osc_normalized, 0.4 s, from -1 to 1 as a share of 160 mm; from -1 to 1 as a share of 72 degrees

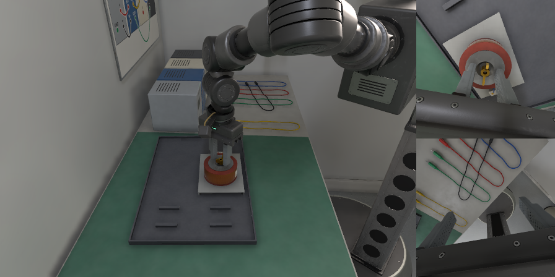R 457 -4 274, 0 0 -100, 0 -100 0, 110. L 271 568 80, 0 0 -100, 100 5 0, 33. Base. Camera -141 1035 565, 58 -59 -56, -73 -69 -3

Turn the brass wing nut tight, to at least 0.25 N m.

[0.000, 0.000, 0.000, 0.000, 0.000, 0.000, -1.00, -0.009, -0.014, 0.004, -0.001, 0.001, 0.005, 0.17, 0.000, 0.000, 0.000]
